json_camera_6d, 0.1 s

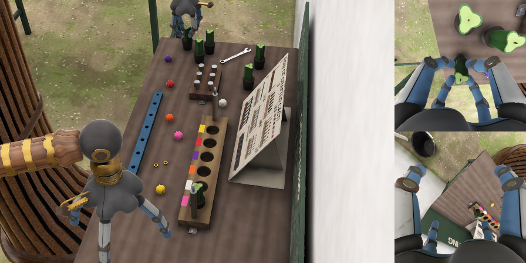R -178 217 1129, 2 71 71, 17 -70 69, 195, tips 0 -110 179, 109 0 179, 0 109 179, -109 0 179. L -47 -451 2197, 2 71 71, 53 59 -61, 43, tips 0 31 179, 31 0 179, 0 -32 179, -31 0 179. Base. Camera 1328, -2 -71 -71
{"right": {"position": [-0.178, 0.217, 1.129], "rotation": [-0.985, -0.108, 0.131, 0.169, -0.700, 0.694], "gripper": 0.195, "thumb": [0.000, -0.110, 0.179], "index": [0.109, 0.000, 0.179], "middle": [0.000, 0.109, 0.179], "ring": [-0.109, 0.000, 0.179]}, "left": {"position": [-0.047, -0.451, 2.197], "rotation": [0.851, -0.384, 0.359, 0.525, 0.594, -0.609], "gripper": 0.043, "thumb": [0.000, 0.031, 0.179], "index": [0.031, 0.000, 0.179], "middle": [0.000, -0.032, 0.179], "ring": [-0.031, 0.000, 0.179]}, "base": [0.000, 0.000, 0.000]}

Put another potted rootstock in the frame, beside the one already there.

{"right": {"position": [-0.178, 0.216, 1.129], "rotation": [-0.985, -0.108, 0.132, 0.169, -0.700, 0.694], "gripper": 0.195, "thumb": [0.000, -0.110, 0.179], "index": [0.109, 0.000, 0.179], "middle": [0.000, 0.109, 0.179], "ring": [-0.109, 0.000, 0.179]}, "left": {"position": [-0.047, -0.451, 2.197], "rotation": [0.851, -0.385, 0.359, 0.525, 0.594, -0.609], "gripper": 0.034, "thumb": [0.000, 0.026, 0.179], "index": [0.025, 0.000, 0.179], "middle": [0.000, -0.027, 0.179], "ring": [-0.025, 0.000, 0.179]}, "base": [0.000, 0.000, 0.000]}
